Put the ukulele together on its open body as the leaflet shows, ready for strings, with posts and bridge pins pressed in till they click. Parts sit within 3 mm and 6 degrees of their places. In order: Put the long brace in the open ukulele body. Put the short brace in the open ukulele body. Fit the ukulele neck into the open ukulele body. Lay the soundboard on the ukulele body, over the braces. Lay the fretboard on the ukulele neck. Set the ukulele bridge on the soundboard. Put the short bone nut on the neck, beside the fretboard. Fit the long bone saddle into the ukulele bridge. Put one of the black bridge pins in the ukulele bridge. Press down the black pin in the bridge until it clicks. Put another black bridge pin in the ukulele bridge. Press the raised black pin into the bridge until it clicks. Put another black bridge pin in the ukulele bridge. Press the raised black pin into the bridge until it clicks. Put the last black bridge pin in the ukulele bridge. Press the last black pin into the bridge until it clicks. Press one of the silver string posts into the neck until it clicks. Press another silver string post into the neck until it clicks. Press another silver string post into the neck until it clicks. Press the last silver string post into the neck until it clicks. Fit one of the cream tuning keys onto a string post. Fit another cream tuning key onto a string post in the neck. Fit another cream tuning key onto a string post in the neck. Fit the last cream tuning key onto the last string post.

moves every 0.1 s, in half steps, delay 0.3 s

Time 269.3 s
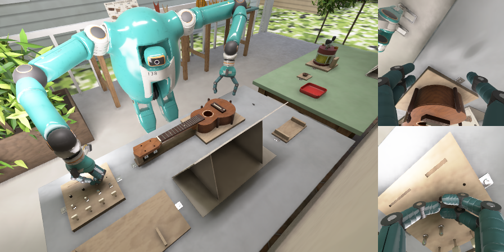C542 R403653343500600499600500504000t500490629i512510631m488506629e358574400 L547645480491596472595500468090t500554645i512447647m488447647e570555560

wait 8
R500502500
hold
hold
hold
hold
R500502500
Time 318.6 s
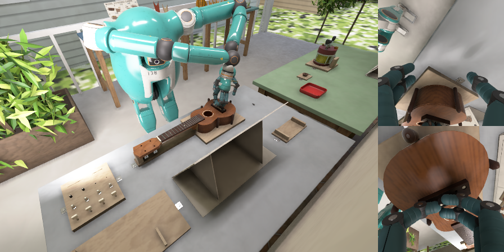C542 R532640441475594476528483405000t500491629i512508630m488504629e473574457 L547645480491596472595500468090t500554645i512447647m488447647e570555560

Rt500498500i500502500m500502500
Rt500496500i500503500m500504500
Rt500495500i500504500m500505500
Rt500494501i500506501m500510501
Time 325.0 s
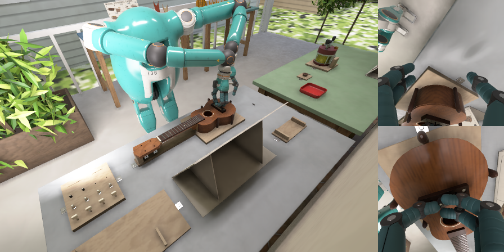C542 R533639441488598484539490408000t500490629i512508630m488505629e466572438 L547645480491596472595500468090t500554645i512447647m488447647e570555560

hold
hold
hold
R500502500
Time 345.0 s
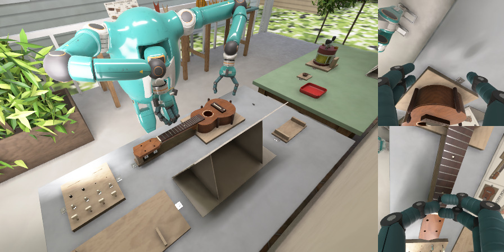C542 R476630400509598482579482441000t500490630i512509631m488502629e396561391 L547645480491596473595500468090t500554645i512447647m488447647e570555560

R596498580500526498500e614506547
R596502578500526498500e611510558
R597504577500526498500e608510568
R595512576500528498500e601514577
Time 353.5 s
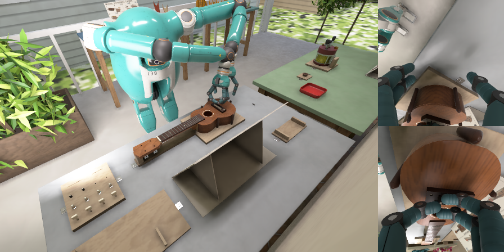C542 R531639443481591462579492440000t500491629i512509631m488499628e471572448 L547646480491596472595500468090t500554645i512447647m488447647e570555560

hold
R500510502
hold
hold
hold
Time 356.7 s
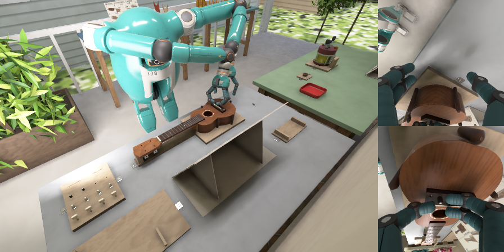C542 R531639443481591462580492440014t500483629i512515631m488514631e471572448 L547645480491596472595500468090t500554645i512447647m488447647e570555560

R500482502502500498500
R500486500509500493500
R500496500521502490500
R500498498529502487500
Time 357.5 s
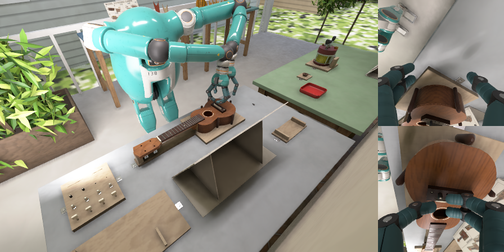C542 R531637443487596475579494438013t500484629i512515631m488514631e467569438 L547645480491596472595500468090t500554645i512447647m488447647e570555560

R500500500515502492500
hold
R500500500502500500500
hold
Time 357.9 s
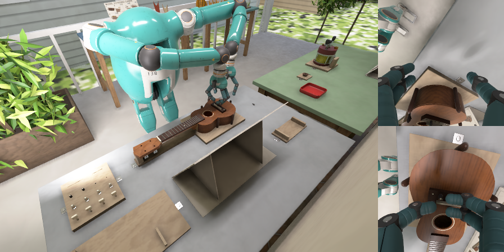C542 R531636443498600496577499437013t500484629i512515631m488514631e460571427 L547645480491596472595500468090t500554645i512447647m488447647e570555560

hold
R511502495
R523504491
R520506496502498500500
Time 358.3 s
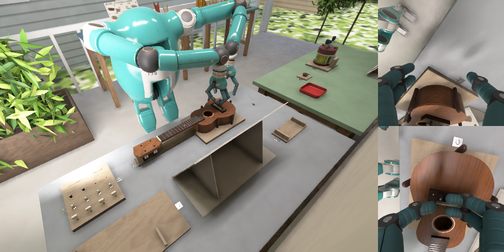C542 R531636443500600499577499436013t500484629i512515631m488514631e459572425 L547645480491596472595500469090t500554645i512447647m488447647e570555560

R510508499
R504510498500500498500
R500508498
R500504500
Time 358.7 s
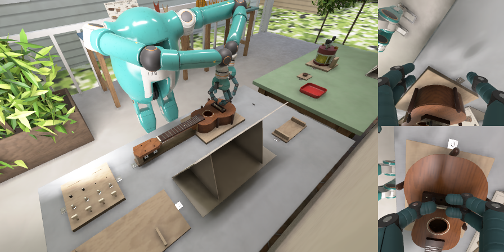C542 R535637442500600500577500437013t500484629i512515631m488514631e462572429 L547645480491596472595500468090t500554645i512447647m488447647e570555560

R502506502
R500506502
R498506500
R498506498t500498502
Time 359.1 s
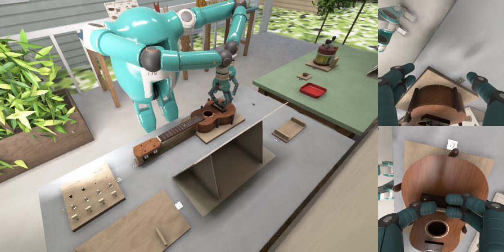C542 R535638442500600500577499437013t500485629i512515631m488514631e462573429 L547645480491596472595500468090t500554645i512447647m488447647e570555560

R500506496
R502508498t500498503
Rt500498503
R502508500
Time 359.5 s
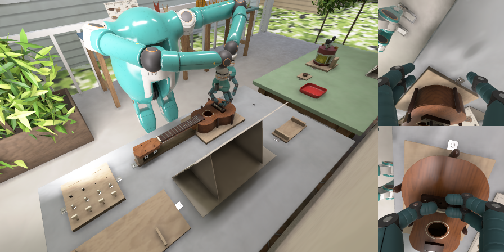C542 R535639443500600500577500437012t500486628i512515631m488514631e462573429 L547645480491596472595500468090t500554645i512447647m488447647e570555560

R500508500t500497503
Rt500497504
R500506500
R500494500t500496504
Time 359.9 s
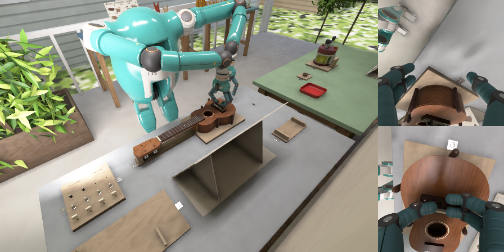C542 R535639442500600500577500437012t500486628i512515631m488514631e462574429 L547645480491596472595500468090t500554645i512447647m488447647e570555560

R500482498
R500476498
R500476498t500501499
R500486500t500502498
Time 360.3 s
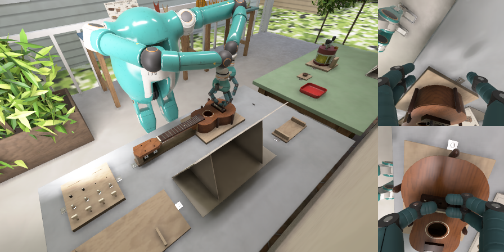C542 R535638443500600500577500437013t500484630i512515631m488514631e462573429 L547646480491596473595500468090t500554645i512447647m488447647e570555560

hold
hold
R487486491500498500500t500501499e490484483
R469472479498496500500
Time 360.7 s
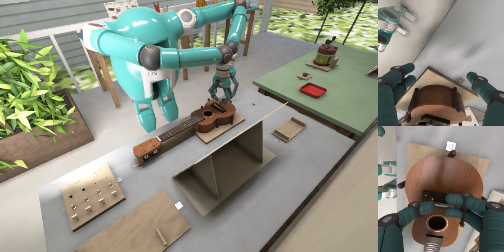C542 R535634442500600499577499437015t500483631i512515631m488514631e462571428 L547645480491596472595500468090t500554645i512447647m488447647e570555560

R447470458496492500500
R425480442496488500500
R409486430494484501500
R403494427494484503500
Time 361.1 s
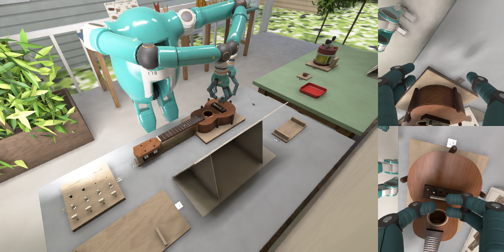C542 R532631440501600498578498438013t500484630i512515631m488514631e459568424 L547645480491596472595500468090t500554645i512447647m488447647e570555560

R401500425494484503500e406488432
R401502425494484503500e403488441
R401504425496486502500e400492449
R401508425496486502500e396496458
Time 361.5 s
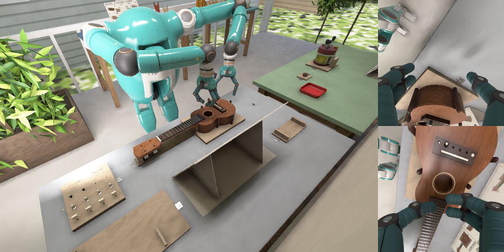C542 R513627426501600494585496447013t500484630i512515631m488514631e442566407 L547645480491596472595500468090t500554645i512447647m488447647e570555560

R401508425494486503500e396494468
R401510425494486503500e397494476
R401510425496488502500e395494484
R401512425496488502500e396494490
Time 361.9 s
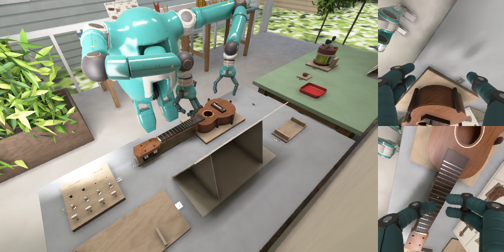C542 R491628409501599490590495457013t500484630i512515631m488514631e419564395 L547645480491596472595500468090t500554645i512447647m488447647e570555560

R403512425494488503500e399492500
R401516425494488503500e404492505
R401512425494488503500
R401516427496486502500
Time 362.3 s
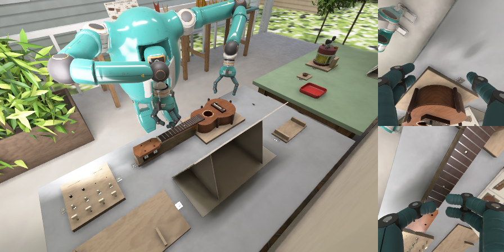C542 R469630392501599486594494467013t500484630i512515631m488514631e395563391 L547645480491596472595500468090t500554645i512447647m488447647e570555560

R403512423494486503500
R403516423494488503500
R403520425494488503500
R403520427494486503500e442490525
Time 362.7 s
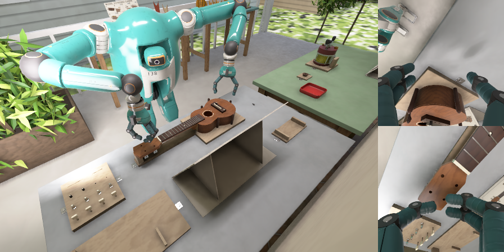C542 R447633375501598482597495477013t500484630i512515631m488514631e374561393 L547645480491596472595500468090t500554645i512447647m488447647e570555560

R403522427494486503500e450490524
R403524427492484503500e458496523
R403528429493484505500e466502520
R410532432493486505500e477506513
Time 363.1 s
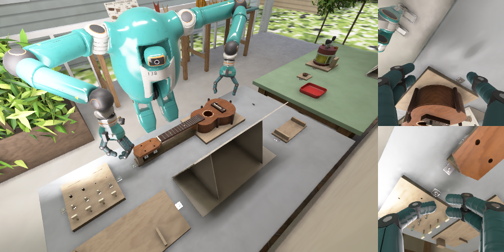C542 R426637358501598478599496487013t500484630i512515631m488514631e359560399 L547645480491596472595500468090t500554645i512447647m488447647e570555560

R425540444494488503500
R442538454494490503500
R462530470496494502500
R480526486
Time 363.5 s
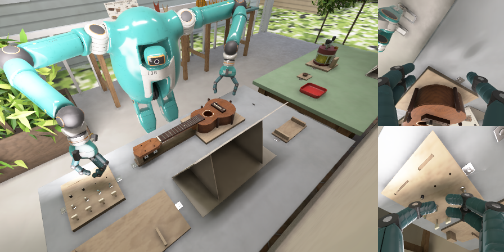C542 R405644342501597474600498498013t500484630i512515631m488514631e352560403 L547645480491596472595500468090t500554645i512447647m488447647e570555560

R493514495498498500500
R498504498
R500500500500500500500
hold
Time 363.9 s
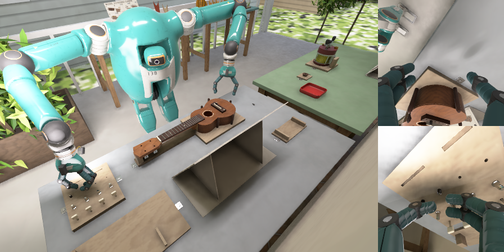C542 R396651335501596472600500503013t500484630i512515631m488514631e351563403 L547645480491596472595500468090t500554645i512447647m488447647e570555560

R500502500
R500510500
R500520502
R500522502
R500518500
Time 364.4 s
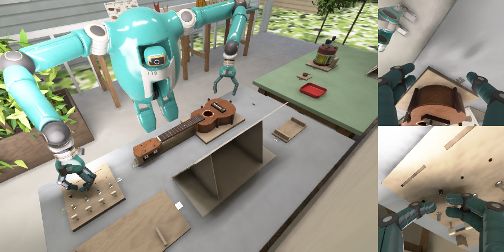C542 R395651335501596471600500504013t500484630i512515631m488514631e351564403 L547645480491596472595500468090t500554645i512447647m488447647e570555560

hold
hold
hold
Rt500505500i500495500m500495500
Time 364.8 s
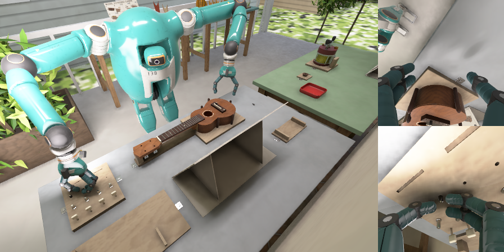C542 R395656335501596472600500504013t500484630i512515631m488514631e352566402 L547645480491596472595500468090t500554645i512447647m488447647e570555560

hold
Ri500495500m500495500
Rt500504500i500495500m500495500
Ri500495500m500495500
Rt500501500i500497500m500495500
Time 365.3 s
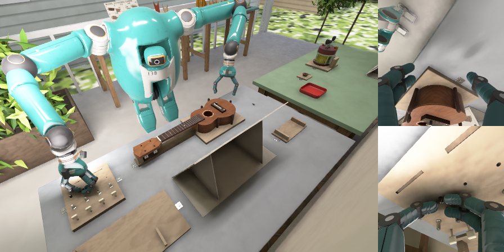C542 R395656335501596472600500504007t500488630i512512631m488511631e352566402 L547645480491596472595500468090t500554645i512447647m488447647e570555560

Rt500500498i500498498m500500499
Rt500503497i500497497m500500498
Rt500504496i500496497m500499498
Rt500504497
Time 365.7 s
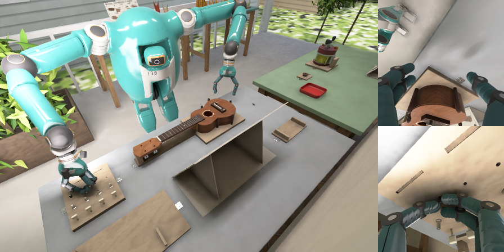C542 R395656335501596471600500504000t500490630i512509632m488506631e352566402 L547645480491596472595500468090t500554645i512447647m488447647e570555560

Rt500505498i500495498
Rm500499500
R500498500m500499500
R500496500i500494497m500499500
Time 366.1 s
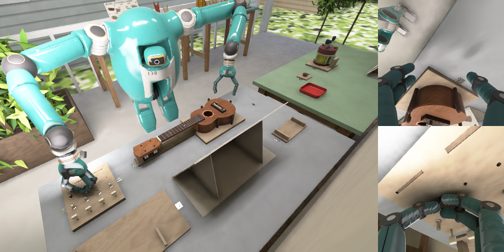C542 R395656335501596472600500504000t500490629i512509631m488505629e352566402 L547645480491596472595500468090t500554645i512447647m488447647e570555560

R500494500
hold
hold
hold
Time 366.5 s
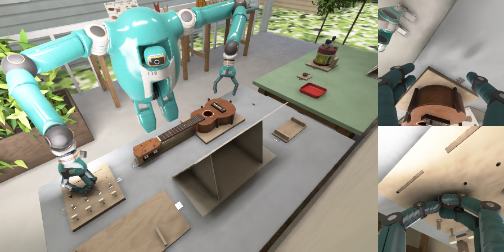C542 R395655335501596472600500504000t500491629i512509631m488504629e352566403 L547645480491596472595500468090t500554645i512447647m488447647e570555560

R502490500
R504476502
R516466512500502500500
R531460525500504500500
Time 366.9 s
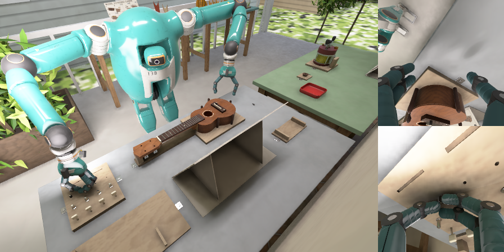C542 R395655335501596472600500504000t500491630i512509631m488504629e351565403 L547645480491596472595500468090t500554645i512447647m488447647e570555560

R557458542502506500500
R577460558502508500500
R588466566502508500500e525488487
R595472570502508500500e538492480
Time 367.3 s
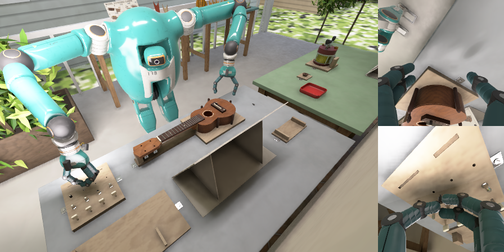C542 R400647339501596471600500501000t500491630i512509631m488504629e350562403 L547645480491596472595500468090t500554645i512447647m488447647e570555560

R597478571502508500500
R595482572502508500500
R597478571502508500500
R597482573502508500500
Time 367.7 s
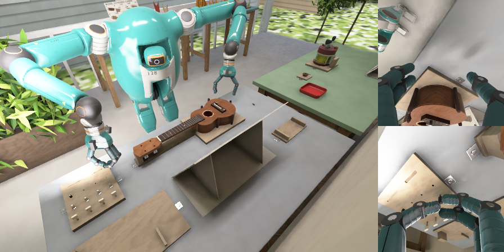C542 R420640354499596472600499495000t500491629i512509631m488504629e355559401 L547646480491596473595500468090t500554645i512447647m488447647e570555560

R597486573502508500500e578508475
R597486573502508500500i500493496m500499500e586506478
R597486571502508500500e593508483
R597488571502506500500e597510489
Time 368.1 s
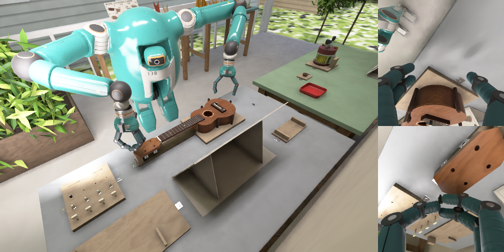C542 R441636370498596473599499489000t500491629i512509631m488504629e368562395 L547645480491596472595500468090t500554645i512447647m488447647e570555560

R597490573502506500500e604510494
R597490573500508498500e607510502
R597488573500508498500e608508510
R597488573500506500500e609506520
